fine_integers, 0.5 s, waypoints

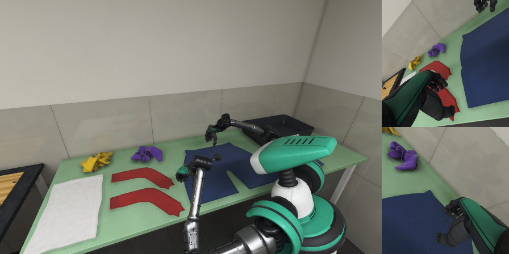R 645 -121 157, -1 0 -100, 97 -26 0, 52, tips 15 14 125, 21 81 126, 4 81 125, -12 80 122, -28 81 109. L 501 240 150, 0 0 -100, -97 23 0, 51, tips 15 -14 125, 21 -80 126, 4 -80 125, -12 -80 122, -27 -81 109. Base. Camera 62 715 774, 60 -66 -45, -73 -68 1
64465,-12134,15701,-24901,-19146,94,5188,1510,1403,12455,2096,8104,12572,406,8078,12542,-1240,7954,12173,-2764,8124,10912,50097,24037,15023,-19442,24610,12,5081,1523,-1437,12456,2095,-8033,12570,406,-8002,12540,-1240,-7971,12164,-2706,-8144,10908,0,0,0

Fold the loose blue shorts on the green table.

79027,-8266,8646,-26760,-16426,-71,4764,1460,1571,12389,2093,7857,12525,408,7812,12491,-1245,7982,12169,-2767,8083,10907,50503,21203,8783,-16910,26402,49,4764,1523,-1537,12456,2095,-7834,12570,406,-7802,12540,-1243,-7918,12162,-2714,-8098,10903,2,5,1
